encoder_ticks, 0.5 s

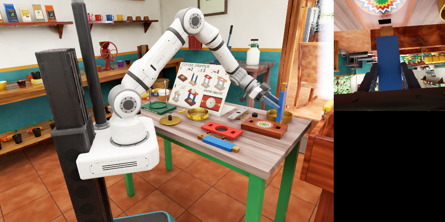R joints -16 42 98 -86 53 132, 726 5 137, 55 -67 -50, 77 63 1, 43. Torso joints 483. Base. Camera 127 -784 477, 11 93 -36, 99 -15 -6
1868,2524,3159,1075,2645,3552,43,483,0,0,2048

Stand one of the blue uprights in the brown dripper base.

1865,2549,3158,1059,2659,3577,31,483,0,0,2048
